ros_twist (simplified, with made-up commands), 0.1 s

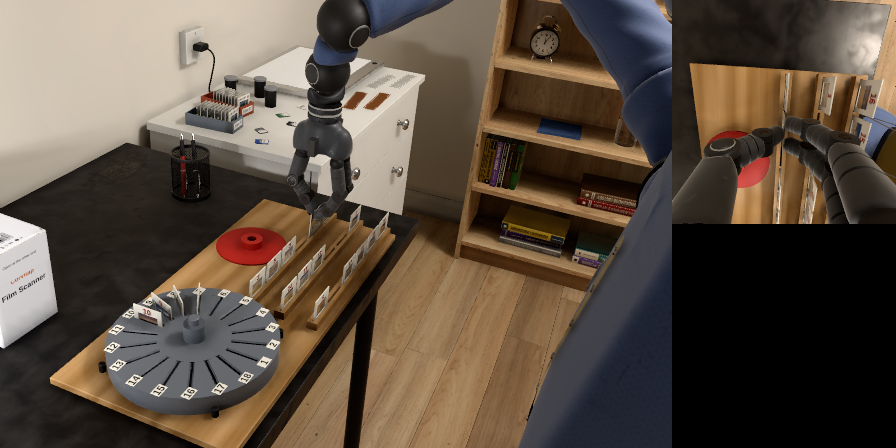R 693 -208 80, 1 0 -100, -98 -18 -1, 0, tips 0 -11 176, 15 9 178, -15 9 177. Camera 64 755 700, 45 -74 -50, -83 -55 7

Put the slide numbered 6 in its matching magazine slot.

twist: {linear: {x: 0.000, y: 0.014, z: 0.141}, angular: {x: 0.00, y: 0.00, z: 0.00}}
gripper: {position: 0.000}
thumb: {thumb_x: 0.000, thumb_y: 0.000, thumb_z: 0.000}
index: {index_x: 0.000, index_y: 0.000, index_z: 0.000}
middle: {middle_x: 0.000, middle_y: 0.000, middle_z: 0.000}
